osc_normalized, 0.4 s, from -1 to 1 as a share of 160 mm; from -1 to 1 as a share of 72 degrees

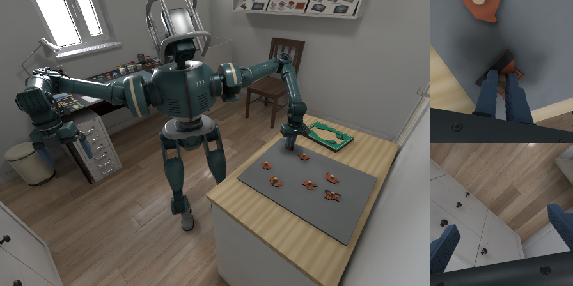R 347 -433 287, 0 0 -100, 0 100 0, 110. L 235 480 37, -1 0 -100, -10 -100 0, 11. Base. Camera 978 -73 732, -77 16 -61, 25 97 -5

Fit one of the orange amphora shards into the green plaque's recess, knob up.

[0.000, 0.000, 0.000, 0.000, 0.000, 0.000, -1.00, 0.039, 0.404, 0.187, 0.000, -0.001, -0.109, 0.99, 0.000, 0.000, 0.000]
